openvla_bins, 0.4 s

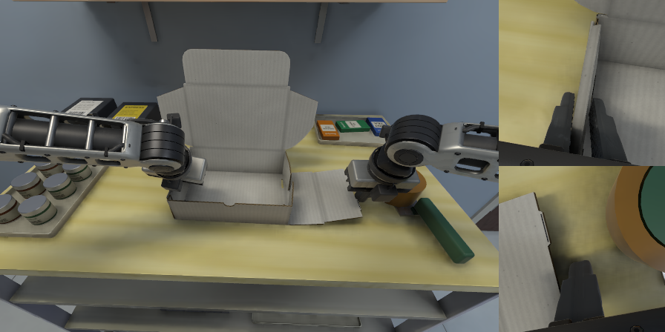R 256 70 507, 7 51 86, 100 2 -9, 0. L -155 28 529, -13 27 96, 98 19 8, 17. Base. Head 0 41. Camera 409, 0 -75 -66

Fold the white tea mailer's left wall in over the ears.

128 128 128 128 128 128 2 129 128 128 128 128 127 19 128 128 128 128 128
